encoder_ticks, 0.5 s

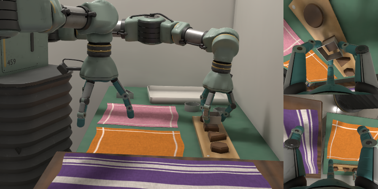R joints 104 29 -98 112 -111 102 139, 441 -100 132, 0 0 -100, 0 100 0, 142, tips 0 -82 147, 71 41 147, -71 41 147. L joints 92 22 -99 41 -117 111 6, 643 268 59, -10 1 -99, 92 39 -9, 53, tips 0 31 146, 31 -18 146, -32 -19 146. Torso joints 285. Base. Camera 956 -966 433, -40 88 -24, 91 42 3
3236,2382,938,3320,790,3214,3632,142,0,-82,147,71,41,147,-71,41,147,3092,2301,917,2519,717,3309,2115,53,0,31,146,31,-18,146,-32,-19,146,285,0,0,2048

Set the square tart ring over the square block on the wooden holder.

3236,2382,938,3321,790,3214,3632,142,0,-82,147,71,41,147,-71,41,147,3062,2304,926,2523,717,3276,2139,38,0,23,144,14,-12,141,-14,-12,141,285,0,0,2048
